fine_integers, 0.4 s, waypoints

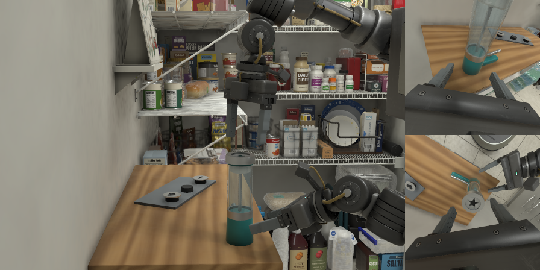R 524 22 239, 9 2 -100, -64 77 -4, 78. L 485 66 58, 74 -53 -42, -58 -82 0, 84. Camera 670 1042 415, -5 -98 -17, -100 5 0
52405,2196,23913,-10368,28668,-166,7823,48544,6625,5767,22899,-7263,14582,8413

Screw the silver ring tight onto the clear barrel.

50118,552,25879,-11811,24194,-175,7823,44973,8859,9196,24464,-7841,12427,8413
